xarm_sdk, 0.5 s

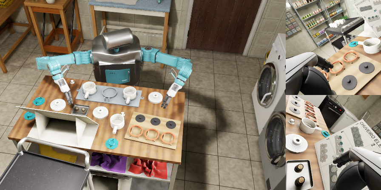R 560 -333 151, 0 0 -100, 90 44 0, 96, tips 15 -11 124, 22 104 125, 4 105 125. L 649 301 155, -6 -29 -95, -88 47 -9, 96, tips 16 12 123, 21 -106 124, 4 -106 125. Base. Camera 1805 5 1418, -69 9 -72, 10 99 2
right.set_servo_cartesian([560.3, -332.9, 150.6, 179.7, -0.1, 115.8])
right.set_gripper_position(850)
right.move_thumb(15.3, -10.6, 123.5)
right.move_index(21.5, 104.1, 124.8)
right.move_middle(4.0, 104.9, 125.4)
left.set_servo_cartesian([648.7, 301.1, 154.8, -174.9, -16.6, -119.4])
left.set_gripper_position(850)
left.move_thumb(15.6, 12.3, 123.0)
left.move_index(21.1, -105.7, 124.2)
left.move_middle(3.7, -105.9, 125.3)
base.move(0.0, 0.0, 0.0)

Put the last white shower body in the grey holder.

right.set_servo_cartesian([560.3, -332.9, 151.0, 179.7, -0.2, 115.9])
right.move_thumb(15.2, -10.1, 123.5)
right.move_index(21.4, 104.6, 124.7)
right.move_middle(4.0, 104.2, 125.1)
left.set_servo_cartesian([651.5, 281.6, 191.2, -178.7, -4.0, -122.5])
left.move_thumb(15.5, 12.5, 123.4)
left.move_index(21.0, -105.7, 124.3)
base.move(-0.1, 0.0, 0.0)
